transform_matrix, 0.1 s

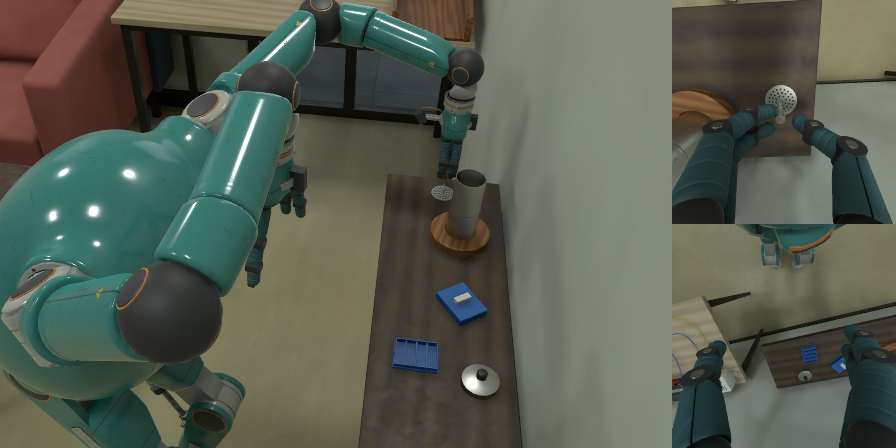R 303 -31 296, 0 0 -100, 0 100 0, 126, tips 0 -75 146, 12 74 147, -12 74 147. L 470 526 74, 0 0 -100, -10 100 0, 17, tips 0 18 145, 12 -16 146, -12 -17 146. Base. Camera 582 -670 950, -21 71 -67, 95 31 3
right matrix: -1.000 0.000 0.000 0.303 0.000 1.000 0.000 -0.031 0.000 0.000 -1.000 0.296; gripper: 0.126; thumb: 0.000 -0.075 0.146; index: 0.012 0.074 0.147; middle: -0.012 0.074 0.147
left matrix: -0.995 -0.097 -0.002 0.470 -0.097 0.995 -0.001 0.526 0.002 -0.001 -1.000 0.074; gripper: 0.017; thumb: 0.000 0.018 0.145; index: 0.012 -0.016 0.146; middle: -0.012 -0.017 0.146
base: 0.000 0.000 0.000

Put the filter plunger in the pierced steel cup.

right matrix: -1.000 -0.001 0.000 0.303 -0.001 1.000 0.000 -0.031 0.000 0.000 -1.000 0.296
left matrix: -0.995 -0.097 0.000 0.470 -0.097 0.995 -0.001 0.526 0.001 -0.001 -1.000 0.070; gripper: 0.013; thumb: 0.000 0.015 0.145; index: 0.012 -0.014 0.146; middle: -0.012 -0.015 0.146
